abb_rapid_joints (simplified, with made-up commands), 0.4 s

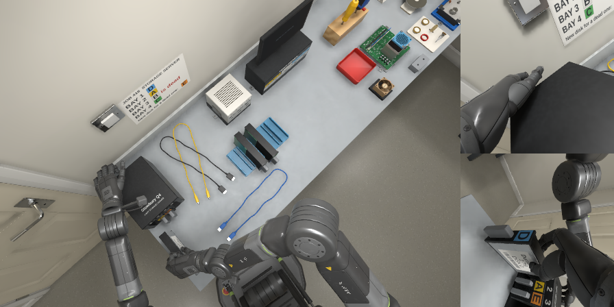R joints 120 -5 -134 108 3 -22 80, 408 151 128, 58 13 -80, -18 98 3, 21, tips 16 33 124, 23 69 125, 6 69 125, -10 43 56, -22 42 51. L joints 58 20 -38 57 32 -46 21, 735 204 106, 30 -14 -94, -95 1 -30, 0, tips 65 -96 80, 23 -80 105, 5 -84 111, -13 -78 106, -32 -69 91. Torso joints 340. Base. Camera 420 -52 1069, 19 -12 -97, -54 -84 0
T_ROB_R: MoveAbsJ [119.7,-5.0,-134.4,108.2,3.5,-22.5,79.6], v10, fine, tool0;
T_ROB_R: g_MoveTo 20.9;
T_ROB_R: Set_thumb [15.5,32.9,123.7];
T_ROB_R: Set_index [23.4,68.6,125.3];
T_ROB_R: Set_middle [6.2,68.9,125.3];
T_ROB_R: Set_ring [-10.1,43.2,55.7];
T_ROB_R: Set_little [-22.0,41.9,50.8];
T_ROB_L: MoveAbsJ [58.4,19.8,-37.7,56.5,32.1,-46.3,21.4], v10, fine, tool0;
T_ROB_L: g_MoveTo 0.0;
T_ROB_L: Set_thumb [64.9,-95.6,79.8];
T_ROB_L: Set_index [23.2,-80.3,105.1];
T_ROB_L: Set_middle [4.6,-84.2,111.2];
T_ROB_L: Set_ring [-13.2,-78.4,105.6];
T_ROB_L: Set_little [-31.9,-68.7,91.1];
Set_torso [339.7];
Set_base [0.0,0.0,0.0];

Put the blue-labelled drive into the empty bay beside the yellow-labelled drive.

T_ROB_R: MoveAbsJ [113.8,-4.6,-133.2,100.3,6.8,-18.8,71.6], v100, fine, tool0;
T_ROB_R: g_MoveTo 6.2;
T_ROB_R: Set_thumb [16.5,57.7,113.8];
T_ROB_R: Set_index [21.8,54.8,121.4];
T_ROB_R: Set_middle [5.7,56.9,121.0];
T_ROB_R: Set_ring [-10.2,43.5,55.6];
T_ROB_R: Set_little [-21.4,41.1,51.4];
T_ROB_L: MoveAbsJ [58.2,19.9,-37.7,56.8,32.0,-46.3,21.5], v10, fine, tool0;
T_ROB_L: Set_thumb [65.0,-95.6,79.4];
T_ROB_L: Set_index [23.2,-80.3,105.0];
T_ROB_L: Set_middle [4.5,-83.6,111.1];
T_ROB_L: Set_ring [-12.9,-77.9,105.9];
T_ROB_L: Set_little [-32.0,-68.4,91.1];
Set_torso [340.6];
Set_base [0.1,0.1,0.0];
